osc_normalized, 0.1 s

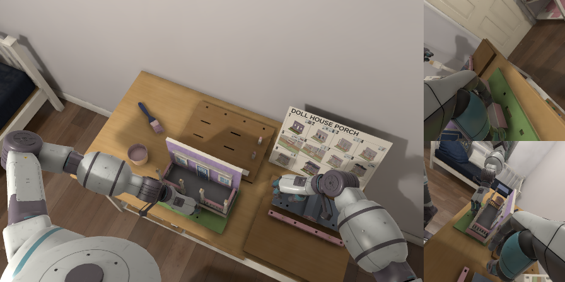R 514 -341 264, 0 0 -100, 12 99 0, 19, tips 21 39 153, 33 78 155, 9 77 154. L 428 12 45, 36 -7 -93, 10 99 -4, 33, tips 21 -21 153, 22 -94 154, 9 -56 79. Base. Camera 79 -208 1441, 42 15 -89, 32 -95 0

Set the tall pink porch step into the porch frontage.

[0.000, 0.000, 0.000, 0.000, 0.000, 0.000, 0.69, 0.000, 0.000, 0.000, 0.000, 0.000, 0.000, 0.000, 0.000, 0.000, 0.001, 0.001, -0.007, 0.009, -0.004, 0.007, 0.70, 0.000, 0.000, 0.000, 0.000, 0.000, 0.000, 0.000, 0.000, 0.000, 0.000, 0.000, 0.000]
